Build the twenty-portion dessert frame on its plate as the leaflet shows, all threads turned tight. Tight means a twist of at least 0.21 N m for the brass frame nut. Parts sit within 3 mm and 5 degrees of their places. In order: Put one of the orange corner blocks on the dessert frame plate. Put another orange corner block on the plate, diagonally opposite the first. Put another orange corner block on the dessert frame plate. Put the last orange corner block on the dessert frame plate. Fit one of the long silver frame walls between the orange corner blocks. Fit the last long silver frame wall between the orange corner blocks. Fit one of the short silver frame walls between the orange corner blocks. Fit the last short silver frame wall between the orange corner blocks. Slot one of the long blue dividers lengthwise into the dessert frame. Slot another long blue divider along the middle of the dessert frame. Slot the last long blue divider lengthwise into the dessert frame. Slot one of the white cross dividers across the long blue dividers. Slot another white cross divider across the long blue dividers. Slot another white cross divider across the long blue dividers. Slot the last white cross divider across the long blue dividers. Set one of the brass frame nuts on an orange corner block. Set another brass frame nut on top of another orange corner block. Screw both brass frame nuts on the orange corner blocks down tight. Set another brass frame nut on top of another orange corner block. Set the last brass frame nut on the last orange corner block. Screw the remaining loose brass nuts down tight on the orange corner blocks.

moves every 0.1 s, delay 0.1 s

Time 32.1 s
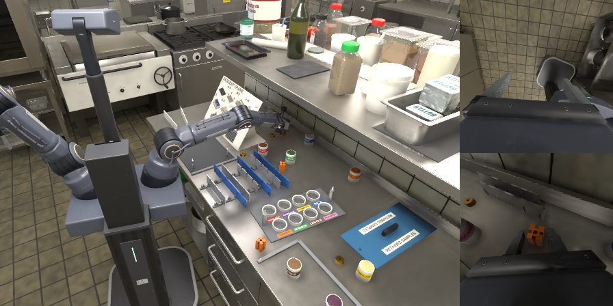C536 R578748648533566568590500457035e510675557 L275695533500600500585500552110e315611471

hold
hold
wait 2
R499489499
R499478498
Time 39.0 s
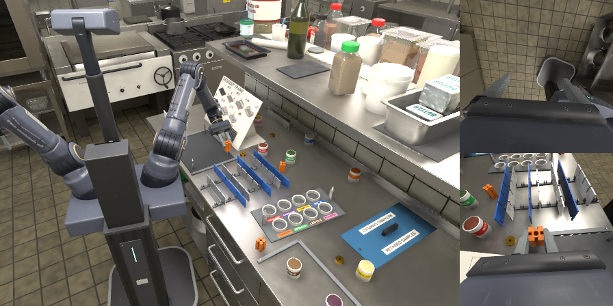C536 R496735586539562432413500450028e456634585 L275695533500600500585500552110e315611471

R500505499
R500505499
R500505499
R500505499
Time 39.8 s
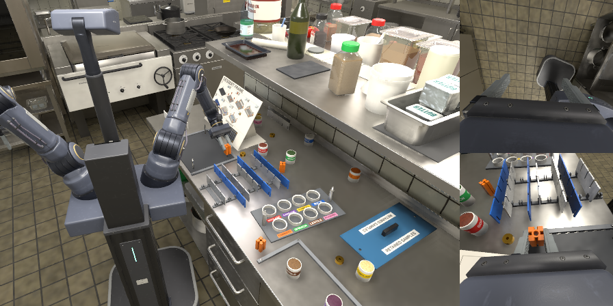C536 R496740586539562432413500450028e456638588 L275695533500600500585500552110e315611471

R500505499
R500505499
R500505499
R500505499
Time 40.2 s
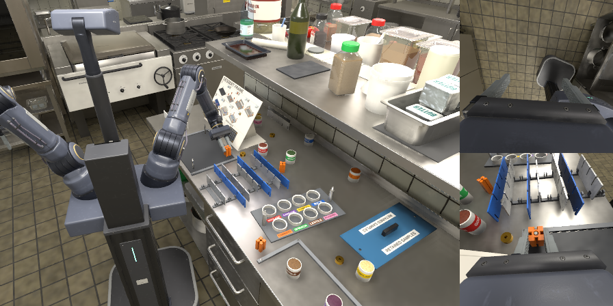C536 R496743586539562432413500450028e456639589 L275695533500600500585500552110e315611471

R500505499
R500505499
R499505499
R500504500
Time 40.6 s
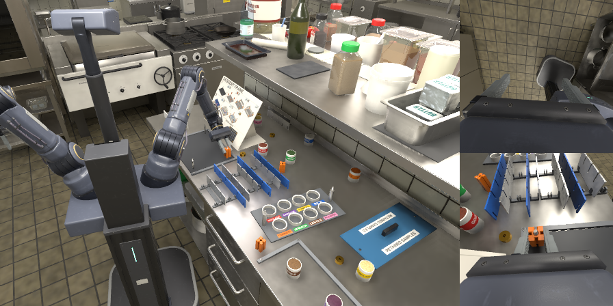C536 R496745586539562432413500450028e456641590 L275695533500600500585500552110e315611471

R500504500
R499504500
R500500499
hold
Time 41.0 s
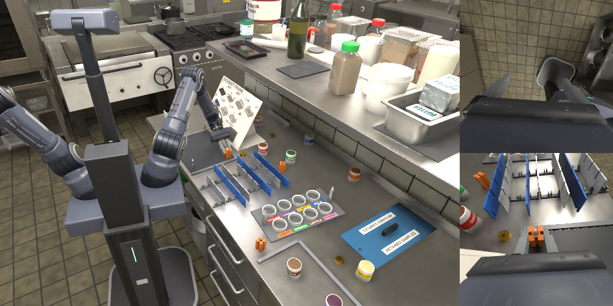C536 R496746586539562432413500450028e456641590 L275695533500600500585500552110e315611471

hold
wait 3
R500500500500500500515
hold
hold
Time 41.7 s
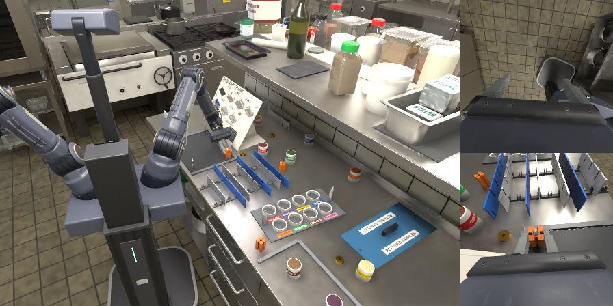C536 R496746586539562432413500450028e456641590 L275695533500600500585500552110e315611471

hold
R500498499
R500492498
R500484498
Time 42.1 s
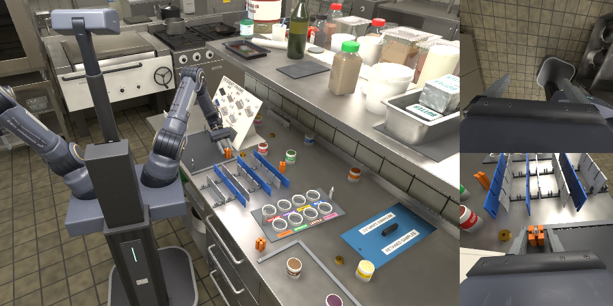C536 R496744586539562432413500450043e456640590 L275695534500600500585500553110e315611470

R501473499500500501500
R502465498
R513468494502497506500
R527479489505493511500
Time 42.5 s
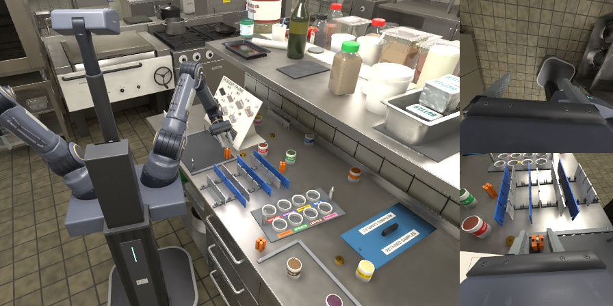C536 R498732585538565434415497448043e457631581 L275695533500600500585500553110e315611470

R537490484507491515500
R543498483508489517500
R544502483509487517500
R545502482510486517500
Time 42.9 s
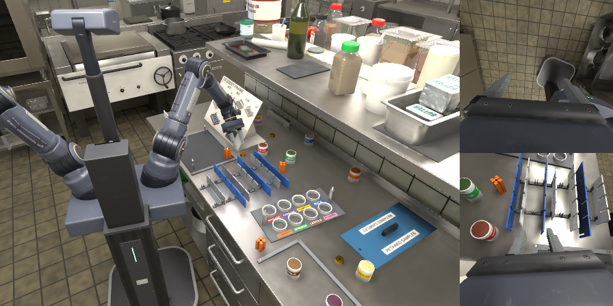C536 R516730578530580448426484434043e467624567 L275695533500600500585500553110e315611471

R545501482510485516500
R545501482511485515500
R544501484511485514500
R545501483512484514500
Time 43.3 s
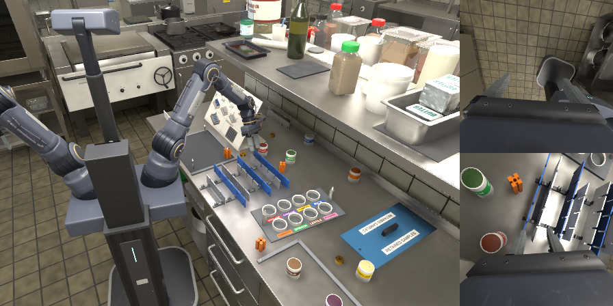C536 R535731571519592467447481417043e477624557 L275695533500600500585500553110e315611471

R544501483513483513500
R542500483513484511500
R539499484512485509500
R534500487510486508500
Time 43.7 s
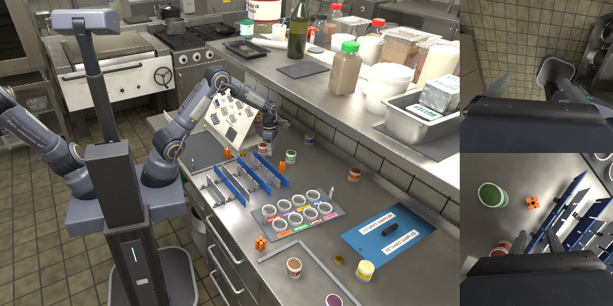C536 R554731564507599488470491405043e489629549 L275695533500600500585500553110e315611471

R528502489509488506500e524517483
R522504491508491505500
R513506494505495503500
R505509498502497501500
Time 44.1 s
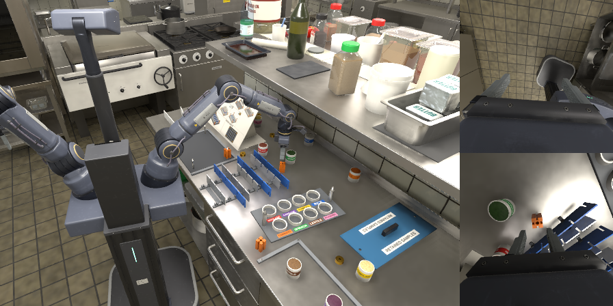C536 R564733560500600500484500401043e497636543 L276695533500600500585500553110e315611471

R501507499
hold
hold
hold
hold
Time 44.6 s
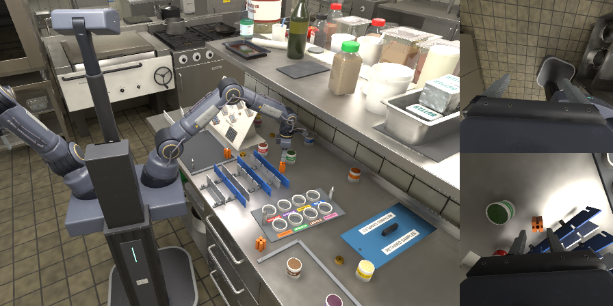C536 R564735560500600500485500401043e498637543 L275695533500600500585500552110e315611471

hold
hold
R499499500
R498499500
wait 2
R499508498
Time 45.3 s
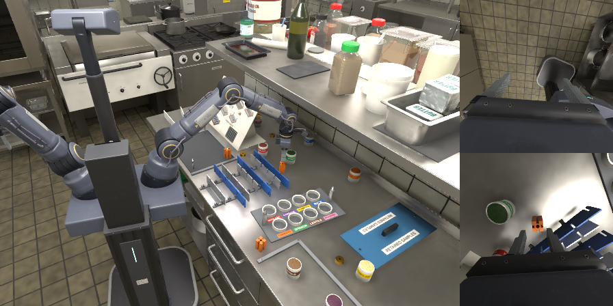C536 R564735560500600500485500401043e498637543 L275695533500600500585500552110e315611471

R499518497500501500500
R499524498
R500524499
R499520499
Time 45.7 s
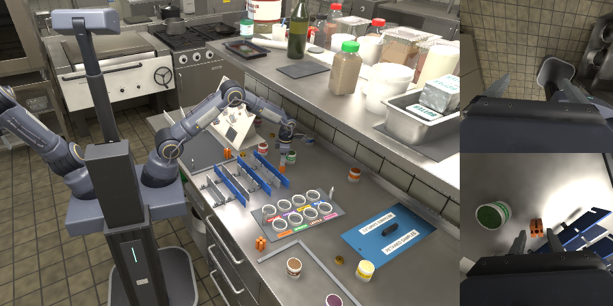C536 R564745560500600500484500401043e501641544 L275695533500600500585500552110e315611471

R499515499
R499508500
hold
hold
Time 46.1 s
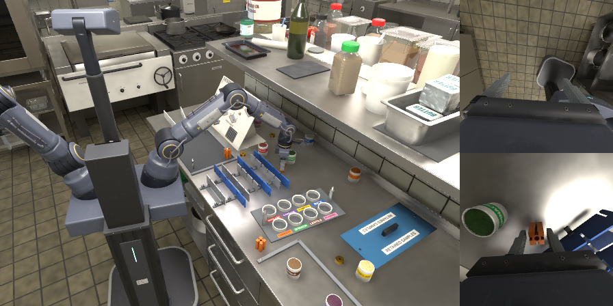C536 R564749559500600500484500401043e502644545 L275695533500600500585500552110e315611471

R499499499500500500477
hold
hold
hold
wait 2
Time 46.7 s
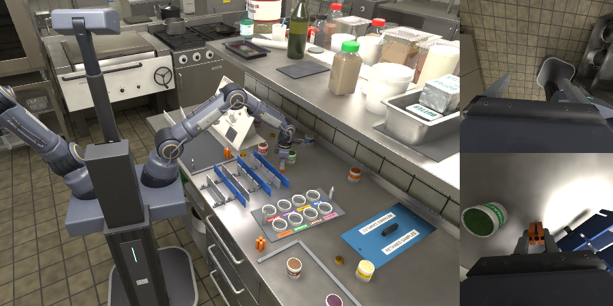C536 R564749559500600500484500401028e502644545 L275695533500600500585500552110e315611471

hold
hold
R500490500
R500479500500500499490
R498467500
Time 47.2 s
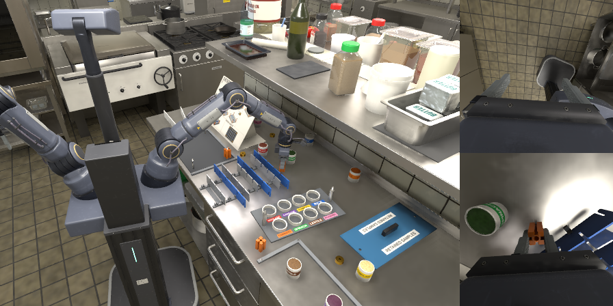C536 R564745559500600500484500401027e501641544 L276695533500600500585500552110e315611471

R494461502500499500500
R482467510500497501500
R468477518500495501500
R459485524500493500500
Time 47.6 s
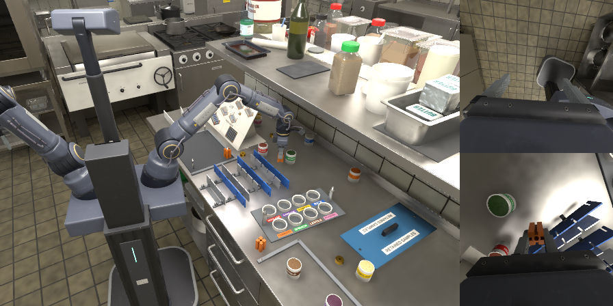C536 R556731564500600500488500401027e493631544 L276695533500600500585500553110e315611471

R455492526500493500500
R454495526500493500500
R453495526500492500500
R454495526500492501500
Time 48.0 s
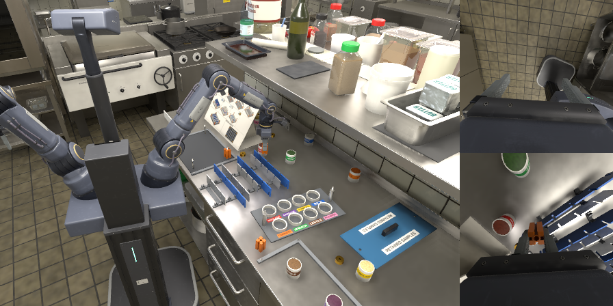C536 R536729576501600500500500400027e482622545 L275695533500600500585500552110e315611471

R455496527500493501500
R454496528500492500500
R454495528500492500500
R456495529500492501500
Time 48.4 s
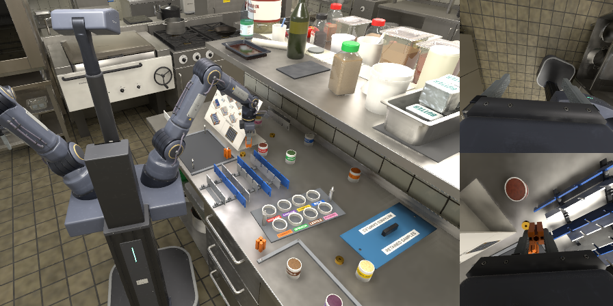C536 R516727588501600500512500401027e475617545 L275695533500600500585500552110e315611471

R458497532500492501500e496499503
R460498534500493500500
R462498536500493500500
R463498539501492501500
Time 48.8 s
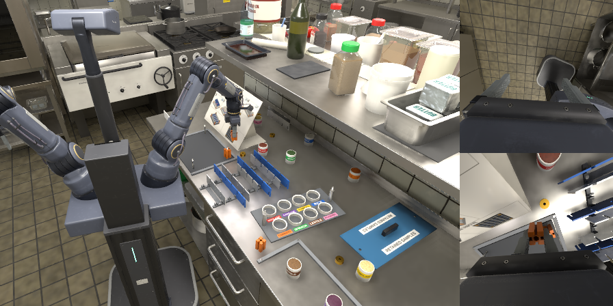C536 R499726603501600499523499403027e473618548 L275695533500600500585500552110e315611471

R465499541501492501500
R466500541500492500500
R467500540500492500500
R467499541501492500500
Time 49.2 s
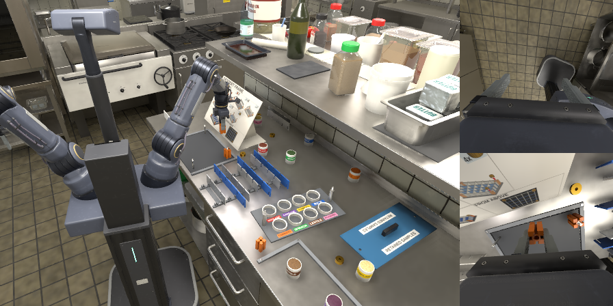C536 R484726621500600499535499406027e473622559 L275695533500600500585500552110e315611470

R467499542501492500500
R468499540500493500500
R469499538500493500500e494517528
R473500533501494500500
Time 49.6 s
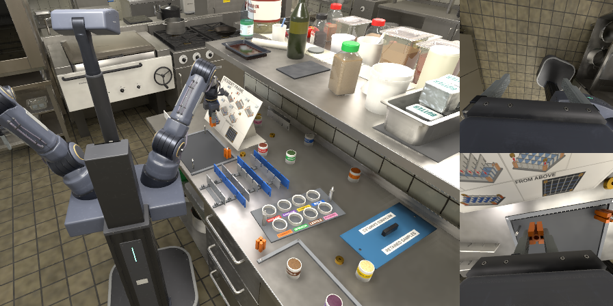C536 R470726640500600499545499411027e470629572 L275695534500600500585500552110e315611470

R479500525501495500500
R486503516
R493506508500498500500
R498505502
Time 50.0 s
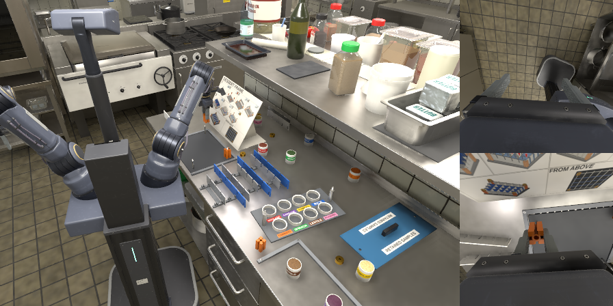C536 R463728648500600500550500413027e468633578 L275695533500600500585500552110e315611470

hold
hold
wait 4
R501499499
hold
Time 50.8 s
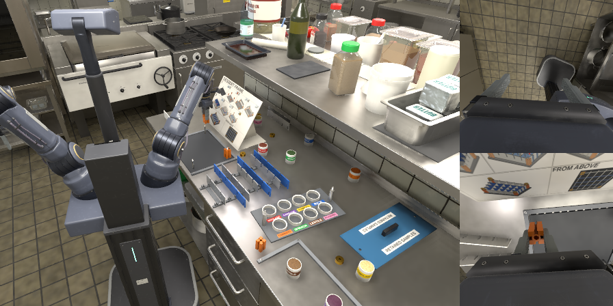C536 R463728648500600500550500413027e468634579 L275695533500600500585500552110e315611470

hold
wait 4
R499500498
R498500496
R496500496
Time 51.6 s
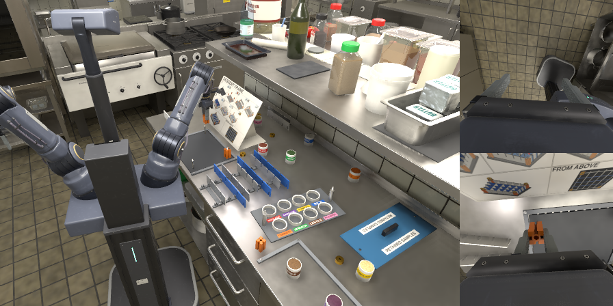C536 R463729647500600500550500413027e468633578 L275695533500600500585500552110e315611470

R495500496
R496501496501500500500
R497502496
R497504496
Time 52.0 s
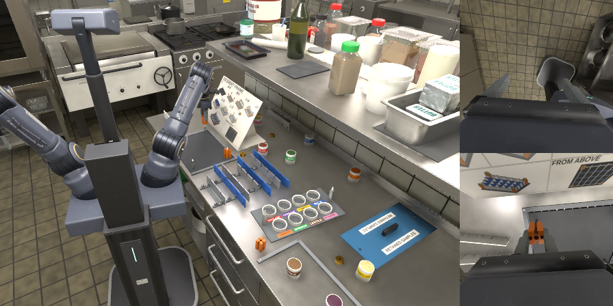C536 R461730646500600501550500413027e467632578 L275695533500600500585500552110e315611470

R499504498
R500504499
R500505499
R500506499
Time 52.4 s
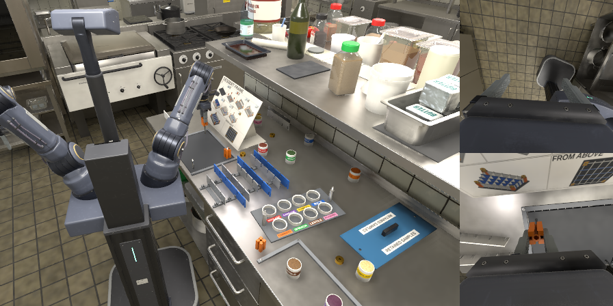C536 R461732646500600501550500413027e467633578 L275695533500600500585500552110e315611470

R500505499
R500505499
R500505499
R500504499
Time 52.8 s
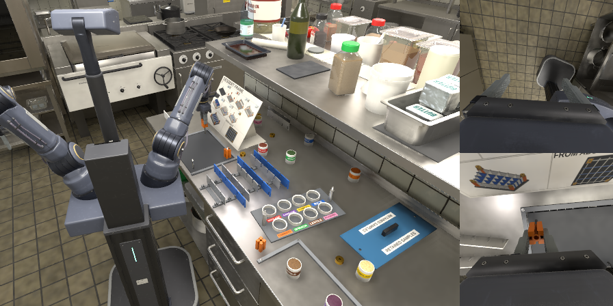C536 R461735646500600501550500413027e467634579 L275695533500600500585500552110e315611470

R500504499
R500505499
R500505499
R500505499
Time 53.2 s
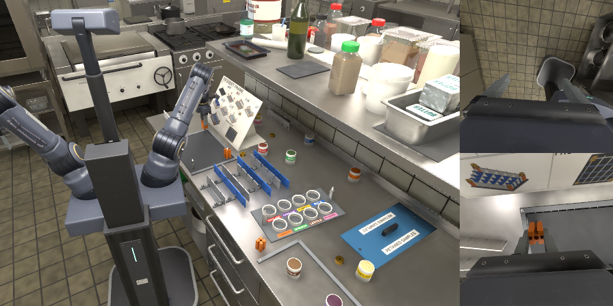C536 R461737646500600500550500413027e467635580 L275695533500600500585500552110e315611470

R500505499
R500505499
R500504499
R500504499
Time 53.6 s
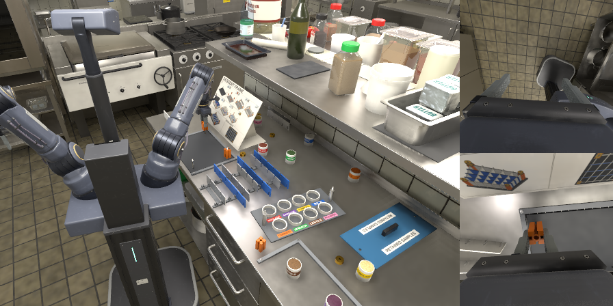C536 R461740646500600501550500413027e467636581 L275695533500600500585500552110e315611470

R500504499
R500505499
R500505499
R500505499
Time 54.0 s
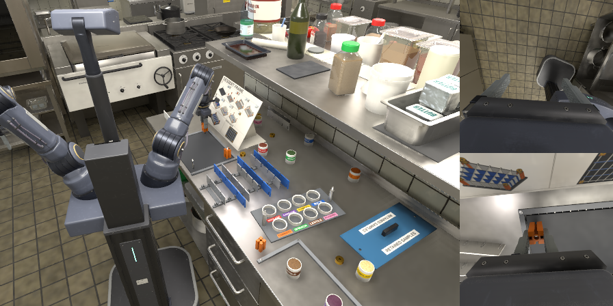C536 R461742646500600501550500413027e467637582 L275695533500600500585500552110e315611470

R501505499
R501505499
R500504499
R500504499
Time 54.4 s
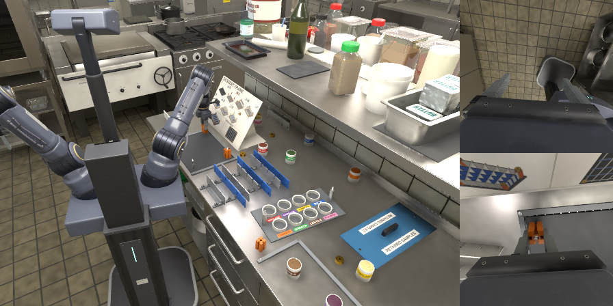C536 R461744646500600501550500413027e468639583 L275695533500600500585500552110e315611470

R500505499
R500505499
R500504499
R500502499
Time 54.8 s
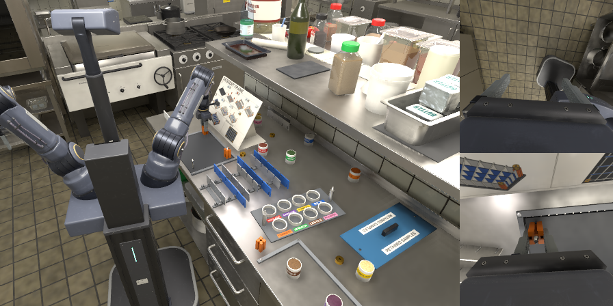C536 R461746646500600501550500413027e468640584 L275695533500600500585500552110e315611470

R500502499
hold
hold
R500499499
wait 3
R500499499500500500515
hold
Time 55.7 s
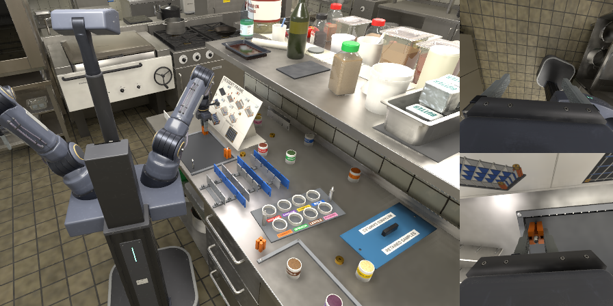C536 R461746646500600500550500413027e467640584 L275695533500600500585500552110e315611470

hold
hold
hold
hold
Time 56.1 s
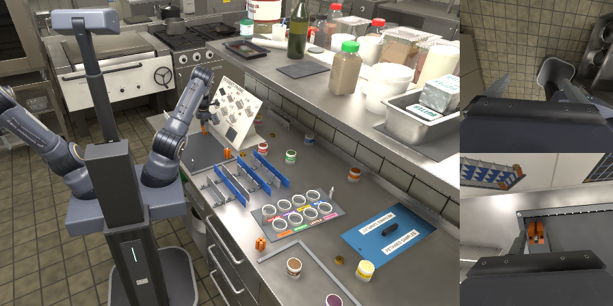C536 R461746646500600500550500413042e467640584 L275695533500600500585500552110e315611470

hold
R500493499
R501485499
R502474497
R504465494
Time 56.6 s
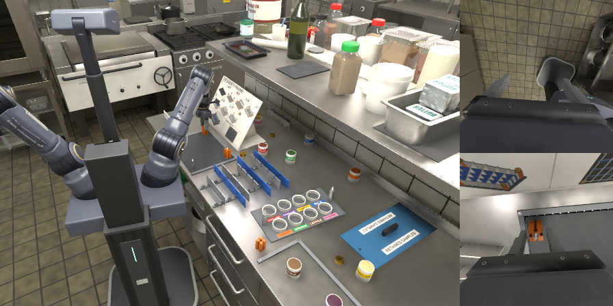C536 R461740646500600500550500413042e467636581 L275695534500600500585500552110e315611470

R514470484500502500500
R525482473499504500500
R533492466499504500500
R535497464500504500500
